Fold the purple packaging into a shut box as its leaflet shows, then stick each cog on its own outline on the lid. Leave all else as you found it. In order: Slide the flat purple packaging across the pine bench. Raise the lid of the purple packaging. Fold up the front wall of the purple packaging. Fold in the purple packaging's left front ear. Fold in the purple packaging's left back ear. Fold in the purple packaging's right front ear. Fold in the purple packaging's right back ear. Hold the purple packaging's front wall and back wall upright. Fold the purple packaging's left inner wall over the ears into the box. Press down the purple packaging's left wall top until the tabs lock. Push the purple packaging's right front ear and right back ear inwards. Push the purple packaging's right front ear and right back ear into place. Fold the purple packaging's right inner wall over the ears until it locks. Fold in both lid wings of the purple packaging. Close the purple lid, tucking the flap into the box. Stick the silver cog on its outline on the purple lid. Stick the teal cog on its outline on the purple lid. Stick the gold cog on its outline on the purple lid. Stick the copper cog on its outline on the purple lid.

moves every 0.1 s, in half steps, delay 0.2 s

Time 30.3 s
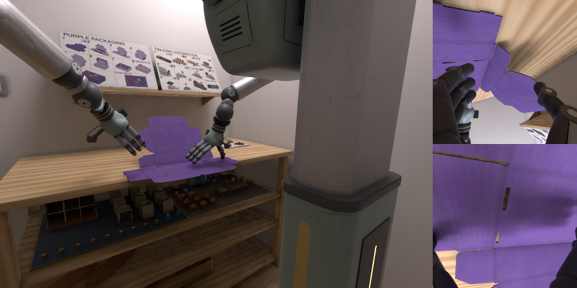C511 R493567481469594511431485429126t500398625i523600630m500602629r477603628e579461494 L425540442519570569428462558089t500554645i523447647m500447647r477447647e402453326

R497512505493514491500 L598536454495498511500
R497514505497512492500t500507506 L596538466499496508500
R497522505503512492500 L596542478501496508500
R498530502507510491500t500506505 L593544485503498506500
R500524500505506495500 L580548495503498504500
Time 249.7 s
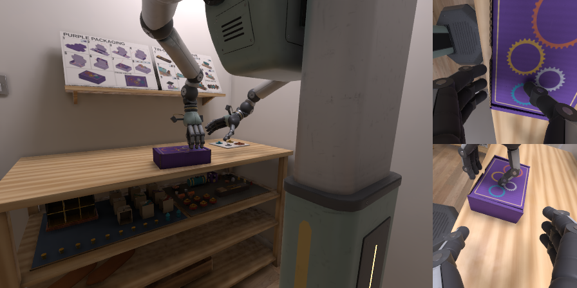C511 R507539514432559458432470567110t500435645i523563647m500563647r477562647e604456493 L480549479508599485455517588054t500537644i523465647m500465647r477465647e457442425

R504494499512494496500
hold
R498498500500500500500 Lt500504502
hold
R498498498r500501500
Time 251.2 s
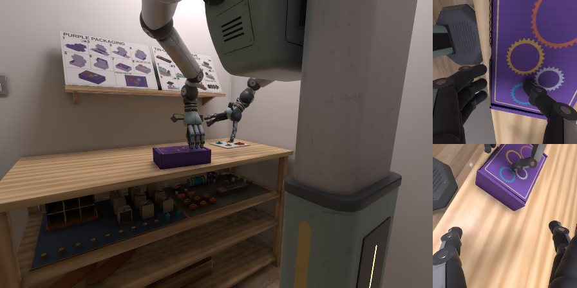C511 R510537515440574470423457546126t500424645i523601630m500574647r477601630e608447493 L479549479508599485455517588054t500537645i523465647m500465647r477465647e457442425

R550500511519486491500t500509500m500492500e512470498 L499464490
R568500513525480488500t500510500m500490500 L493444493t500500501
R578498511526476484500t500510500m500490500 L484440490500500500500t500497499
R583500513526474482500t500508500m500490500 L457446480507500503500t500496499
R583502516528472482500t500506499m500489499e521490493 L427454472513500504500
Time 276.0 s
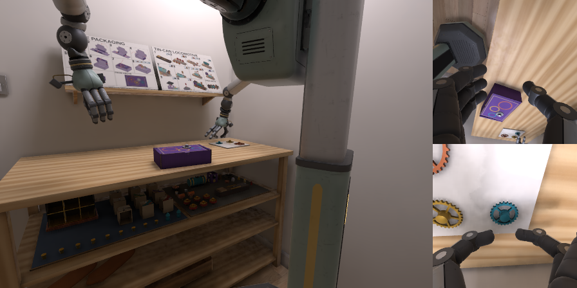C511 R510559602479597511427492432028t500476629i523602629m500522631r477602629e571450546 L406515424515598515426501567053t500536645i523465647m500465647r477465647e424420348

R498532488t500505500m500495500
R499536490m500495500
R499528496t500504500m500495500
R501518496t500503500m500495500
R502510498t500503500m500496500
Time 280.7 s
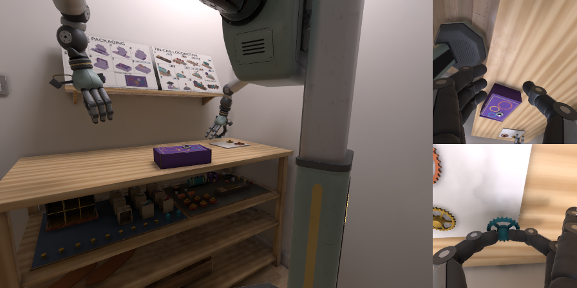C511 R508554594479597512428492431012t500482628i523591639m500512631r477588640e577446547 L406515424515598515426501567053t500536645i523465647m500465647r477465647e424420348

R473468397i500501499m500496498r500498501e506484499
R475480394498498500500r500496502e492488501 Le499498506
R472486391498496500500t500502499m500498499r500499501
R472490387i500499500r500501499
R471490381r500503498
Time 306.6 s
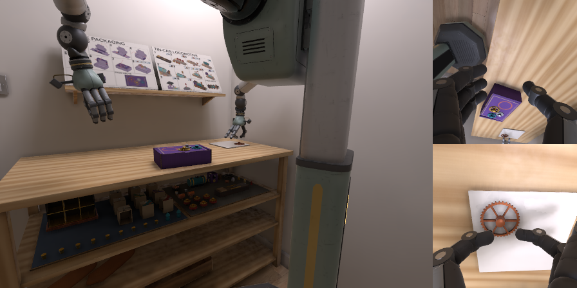C511 R543558595496600496427494432028t500476629i523602630m500522631r477603629e585448546 L406515424515598515426501567053t500536645i523465647m500465647r477465647e424420348

hold
hold
hold
R499496494
R499496494
hold
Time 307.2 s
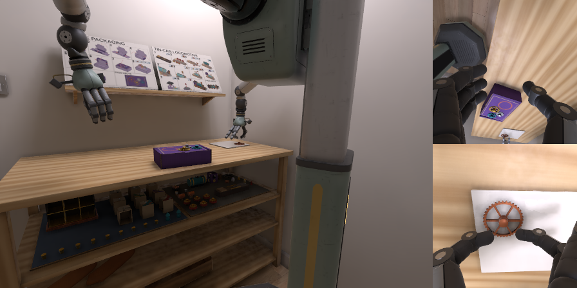C511 R544559596496600496426495433028t500476629i523602630m500522631r477603629e585448546 L406515424515598515426501567053t500536645i523465647m500465647r477465647e424420348

hold
R502516498t500504500m500496500
R502532498t500505500m500495500
R502534498t500505500m500495500
R502528498m500495500
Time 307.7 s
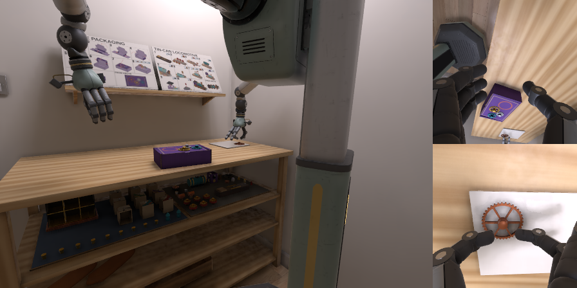C511 R544561595496600496426495433025t500478629i523602630m500520631r477603629e585449546 L406515424515598515426501567053t500536645i523465647m500465647r477465647e424420348

R501518496t500503500m500495500
R500508498t500503500
R500504498t500503500
Rt500503501m500499500
Rt500499500m500497499
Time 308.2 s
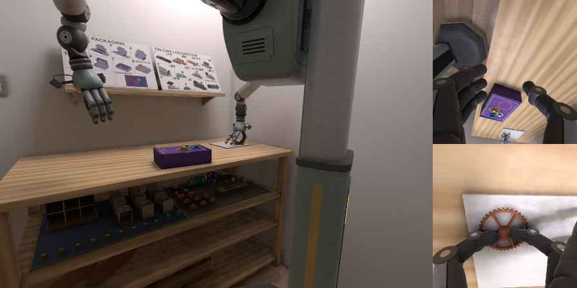C511 R544567596496600496426495433014t500483628i523602630m500514631r477603629e582452546 L406515424515598515426501567053t500536645i523465647m500465647r477465647e424420348

R499502496t500501499i500499501m500494497r500498502
Rt500502498i500495504m500491495r500494505
Rt500503499i500492506r500492506
Rt500504499r500493505
Ri500494505r500494505
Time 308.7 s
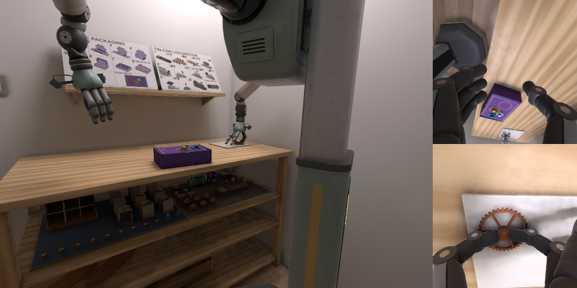C511 R544567596496600497426495433012t500483627i523599632m500512630r477599632e582452546 L406515424515598515426501567053t500536645i523465647m500465647r477465647e424420348

Ri500493504r500493504
Ri500493504m500492497r500493504
Ri500493504r500493504
R500494498i500493504r500493504
R499486496
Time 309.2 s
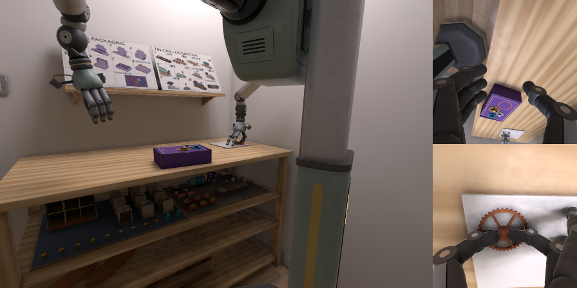C511 R544567595496600496426495433011t500483627i523589639m500512630r477589639e582453546 L406515424515598515426501567053t500536645i523465647m500465647r477465647e424420348

R497468494i500493504m500493496r500493504
R492448487i500493503m500494497r500493503
R480436471t500503499
R467430452
R450432432m500495497r500499501
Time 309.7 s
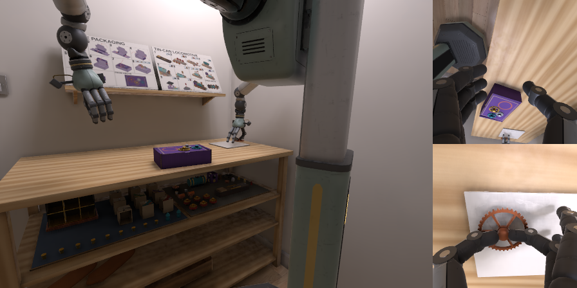C511 R542560594496600496426495433011t500483628i523579644m500512631r477580644e585449546 L406515424515598515426501567053t500536645i523465647m500465647r477465647e424420348

R438438420
R433454415i500501500
R433470415e478486503
R433484413r500501500e464490505
R429488411e457496508
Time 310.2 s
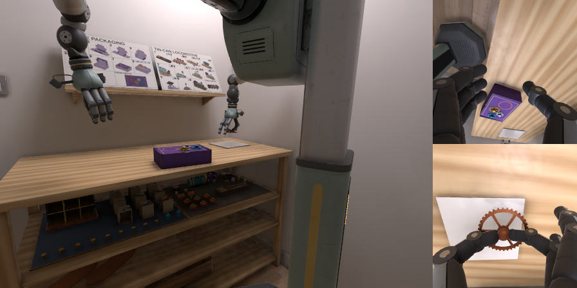C511 R527544574496600497426495433012t500483628i523578645m500512631r477578645e590443545 L406515424515598515426501567053t500536645i523465647m500465647r477465647e424420348

R426492405e447498508
R425492402e436494505
R421492398
R421492398
R421494396
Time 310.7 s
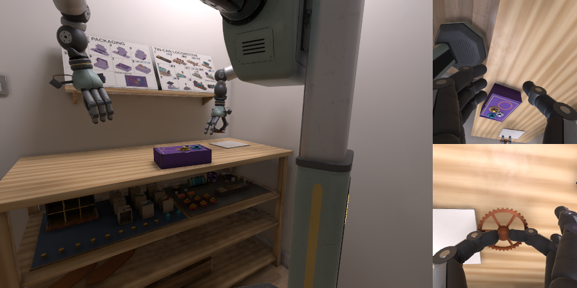C511 R506542549496600497426495433012t500483628i523578645m500512631r477579645e579441547 L406515424515598515426501567053t500536645i523465647m500465647r477465647e424420348

R421494396
R421494398e398498480
R419494396
R421494400
R425498402
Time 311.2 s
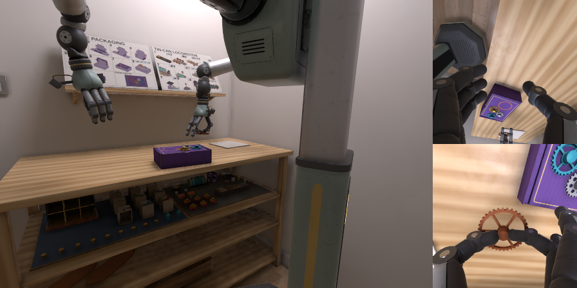C511 R483540521496600497426495433012t500483628i523578645m500512631r477579645e554442545 L406515424515598515426501567053t500536645i523465647m500465647r477465647e424420348

R426496407500500502500e403502455
R433496413
R436496416
R440500422e421498444
R448500433e432484445
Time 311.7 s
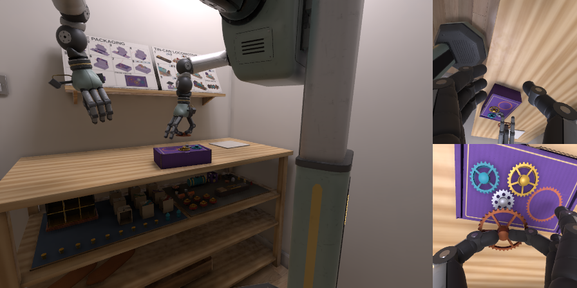C511 R463540495496600497426495433012t500483628i523578645m500512631r477579645e528442534 L406515424515598515426501567053t500536645i523465647m500465647r477465647e424420348

R456500444e444492449
R477500467
R495498491
hold
hold
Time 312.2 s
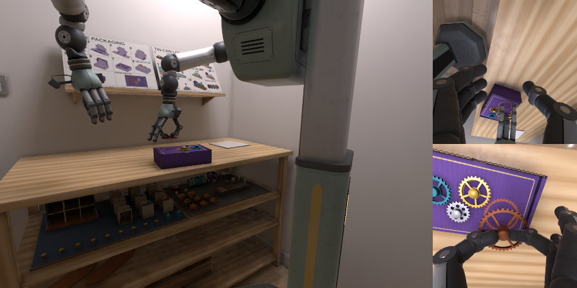C511 R451540480496600497426495433012t500483628i523578645m500512631r477579645e512441521 L405515423515598515426501567053t500536645i523465647m500465647r477465647e424420348

hold
hold
hold
R505500503
hold
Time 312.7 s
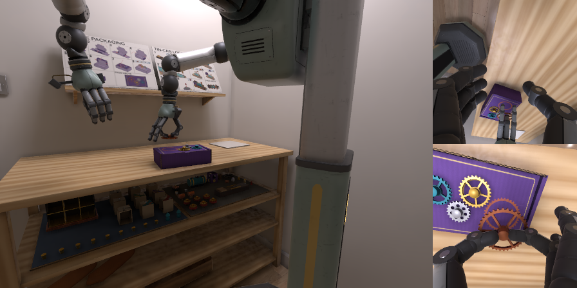C511 R451540481496600496426495433012t500483628i523578645m500512631r477579645e512441521 L406515424515598515426501567053t500536645i523465647m500465647r477465647e424420348

hold
R504498499
hold
Ri500506497r500505497
Rr500506497
Ri500506497r500506497
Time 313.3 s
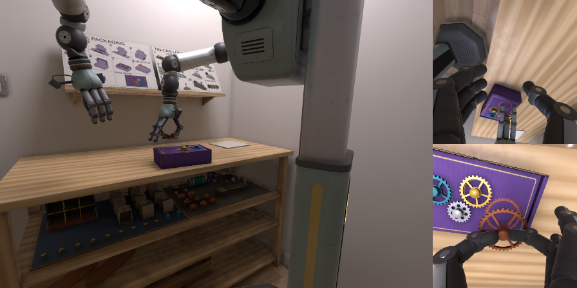C511 R452540481496600496426495433012t500483628i523579645m500512631r477579645e512442521 L406515424515598515426501567053t500536645i523465647m500465647r477465647e424420348

Ri500506497r500506497
Ri500506497r500506497
Ri500506497r500505497
Ri500505496
Ri500504497r500502499
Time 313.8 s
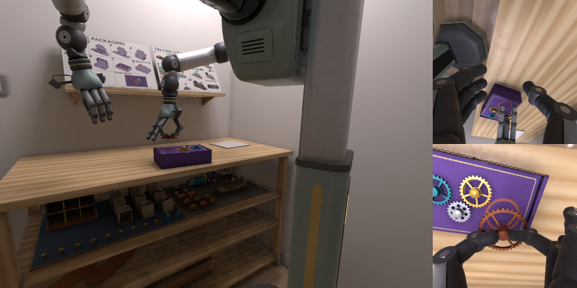C511 R452540481496600496426495433012t500483628i523589640m500512631r477590639e512442521 L406515424515598515426501567053t500536645i523465647m500465647r477465647e424420348

hold
hold
R504522499
R504544497
R504546497
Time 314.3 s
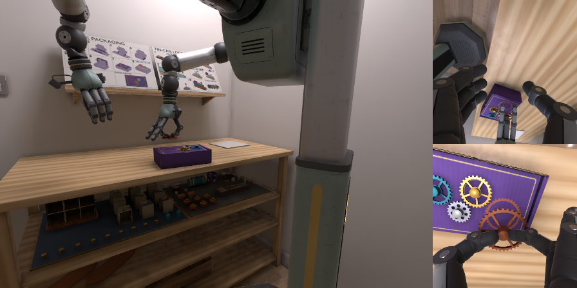C511 R451541481496600496426494433012t500483628i523590639m500512631r477592638e512442521 L406515424515598515426501567053t500536645i523465647m500465647r477465647e424420348

R502534500
R502526500
R504518499
R504512499
R502508502
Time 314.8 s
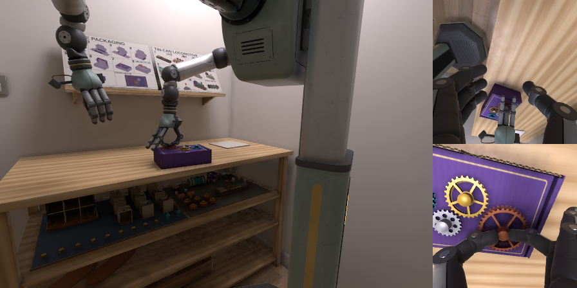C511 R452551481496600496426495433012t500483628i523590639m500512631r477592638e511448520 L406515424515598515426501567053t500536645i523465647m500465647r477465647e424420348

R502508502
R502510502
R502512500500498500500i500502498r500502498
R502512500t500501500
R502512500500500500500m500495498
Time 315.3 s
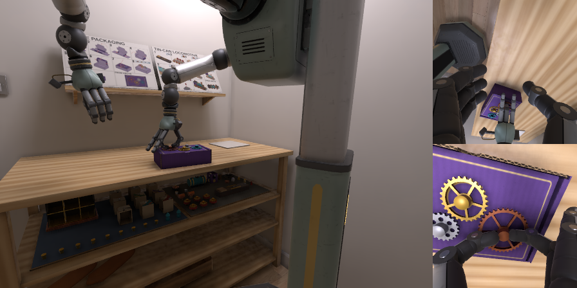C511 R452553481496600497426495432011t500483627i523590639m500512630r477592638e511450519 L406515424515598515426500567053t500536645i523465647m500465647r477465647e424420348

Ri500502499r500505496
R504512501m500496499r500505496
Rr500505496
hold
hold
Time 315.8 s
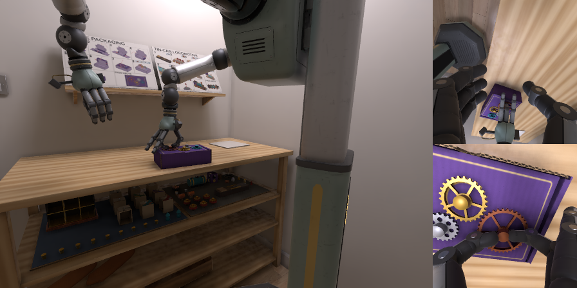C511 R452554481496600497427495432012t500483626i523589640m500512629r477597633e510450519 L406515423515598515426501567053t500536645i523465647m500465647r477465647e424420348

R504504501
R504496501
R502492502i500502499r500504496
R502490502
R504490499r500503497
Ri500502498r500501500
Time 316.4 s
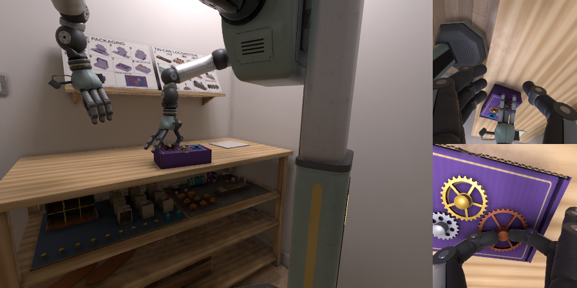C511 R451553481496600497427495432012t500482628i523590639m500512630r477601630e511450519 L405515424515598515426501567053t500536645i523465647m500465647r477465647e424420348

Rr500499501
Ri500502498r500501500
hold
hold
R504502499
R504506499e497500496
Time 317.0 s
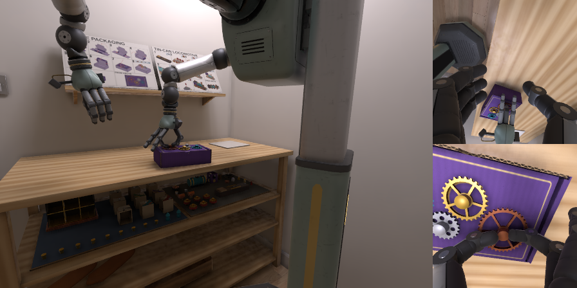C511 R452552481496600497427495432012t500482628i523593637m500512630r477604628e511449519 L405515424515598515426501567053t500536645i523465647m500465647r477465647e424420348

Re497498496
hold
Ri500505496
hold
Ri500503498m500497499
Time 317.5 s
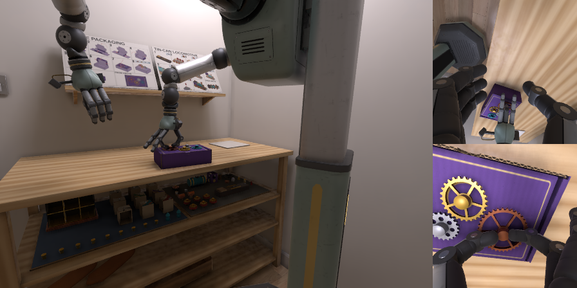C511 R452553481496600497427495432012t500482628i523593637m500512630r477604628e511449519 L406515424515598515426501567053t500536645i523465647m500465647r477465647e424419348

Rt500501500i500498501m500499500
Rt500499500i500496503m500501500
hold
Rt500498500
Rm500501500
Rt500496500m500503500
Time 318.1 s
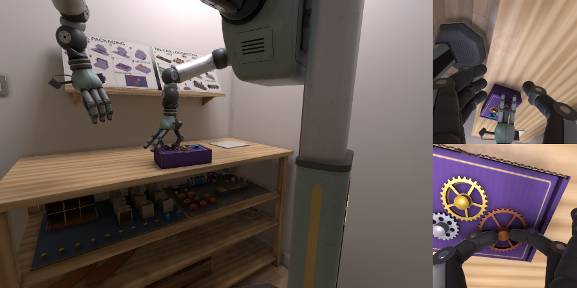C511 R452553481496600497427495432015t500481628i523594636m500513631r477604628e511449519 L406515424515598515426501567053t500536645i523465647m500465647r477465647e424420348

Rt500492501i500503498m500509500
Rt500488501i500506496m500511500r500499501
Rt500484501i500507495m500513500
Rt500483502i500505496m500510500
Rt500485502i500503497
Rt500489502
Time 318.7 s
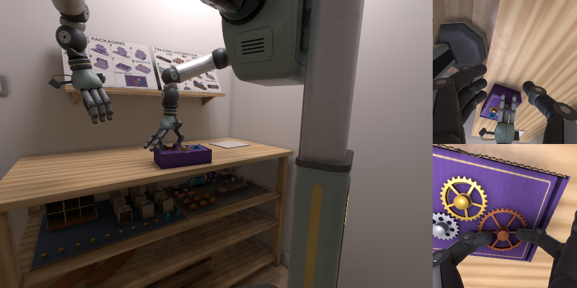C511 R452553481496600497427495432035t500472628i523599632m500524631r477603628e511449519 L406515424515598515426501567053t500536645i523465647m500465647r477465647e424420348

hold
R502496502i500504497
R504476501t500497503
R506456501t500500502i500503497
R515446506500502500500t500507500i500501499
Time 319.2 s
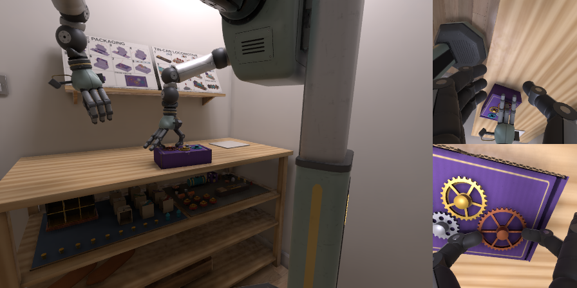C511 R452552481496600497427495432054t500459629i523600632m500530631r477603629e510448519 L406515424515598515426501567053t500536645i523465647m500465647r477465647e424420348

R528448512t500510499
R550452525
R570454541498500500500e562468552
R586458550t500503499e579468559
R593460556e589472558
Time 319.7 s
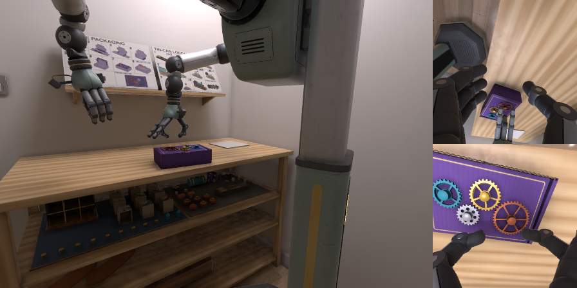C511 R457540484496600497426495433048t500465630i523603629m500530631r477603629e517441525 L405515424515598515426501567053t500536645i523465647m500465647r477465647e424420348

R590464554e583466543
R586468550e584460537
R588472550e592472533
R590476552e599484530
R592480554
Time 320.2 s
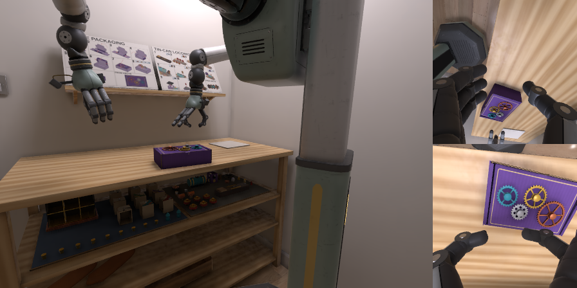C511 R481530498495600497426494433045t500468629i523603629m500530631r477603629e541431540 L406515424515598515426501567053t500536645i523465647m500465647r477465647e424420348

R590480552
R586482548
R575484542
R544490524
hold
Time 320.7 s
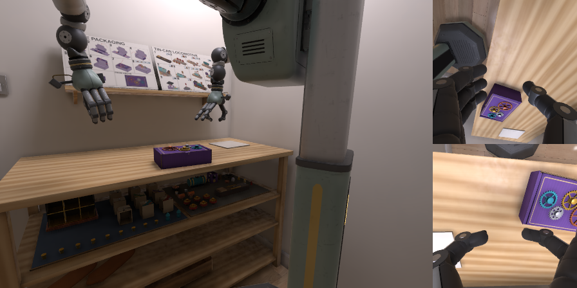C511 R506524513495600497426494433045t500468629i523603629m500530631r477603629e571430546 L406515424515598515426501567053t500536645i523465647m500465647r477465647e424420348

hold
hold
hold
hold
hold
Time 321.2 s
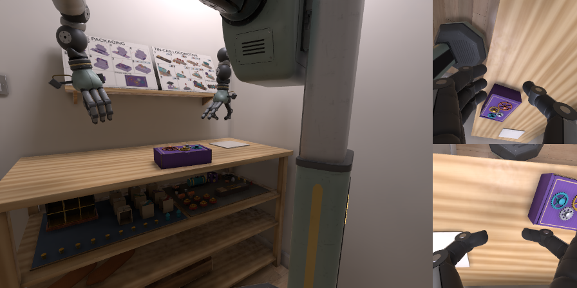C511 R511523516496600497426495433045t500468629i523603629m500530631r477603629e578431546 L405515424515598515426501567053t500536645i523465647m500465647r477465647e424420348

hold
hold
hold
hold
hold
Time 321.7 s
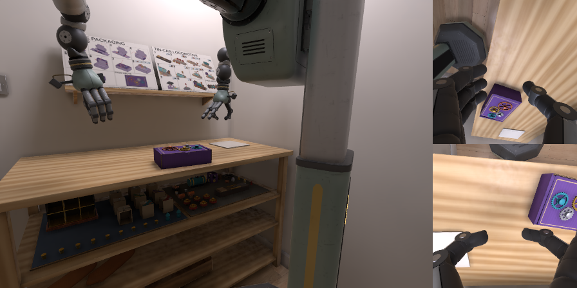C511 R511523516496600497426495433045t500468629i523603629m500530631r477603629e578431546 L406515424515598515426501567053t500536645i523465647m500465647r477465647e424420348

hold
hold
hold
hold
hold
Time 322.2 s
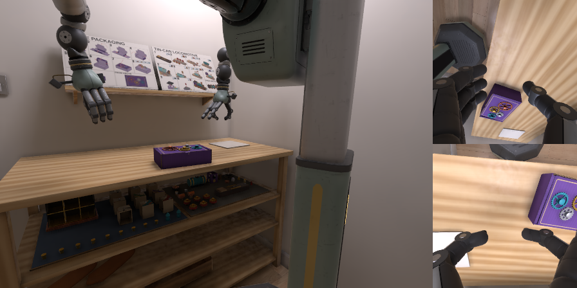C511 R511523516496600497426495433045t500468629i523603629m500530631r477603629e578431546 L406515424515598515426501567053t500536645i523465647m500465647r477465647e424420348

done
